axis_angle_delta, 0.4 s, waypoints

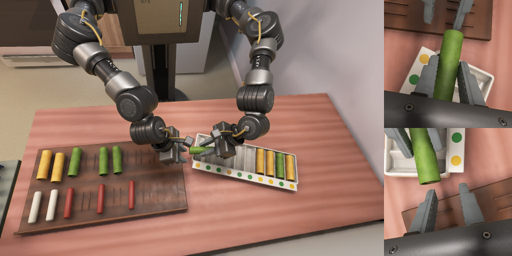R 695 -8 82, 8 49 -87, 99 -17 0, 30. L 690 67 91, -9 -57 -82, -99 17 0, 27. Base. Camera 932 -93 725, -46 19 -87, 21 97 10

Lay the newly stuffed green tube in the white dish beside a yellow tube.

right position: 1.6 -6.4 -0.1; rotation: 0.01 -0.01 -1.00 25.9
left position: 2.1 7.1 1.0; rotation: 0.00 0.01 1.00 27.0; gripper: 2.4
base: 0.0 0.0 0.0
